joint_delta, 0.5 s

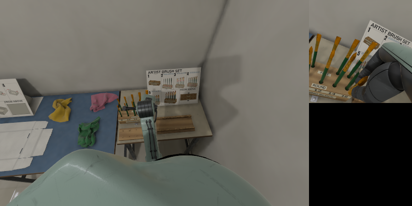R joints -51 3 129 -8 -93 21, 383 371 998, -3 13 -99, 87 49 4, 0, tips 20 42 149, 21 68 151, 8 53 80, -14 50 70. Torso joints 707. Base. Head 40 54. Camera 86 46 1677, 45 37 -81, 64 -77 0

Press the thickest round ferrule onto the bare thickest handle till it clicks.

R468602441357423650500t501508498i501492498m500500501r500500500 B500500500 E499500
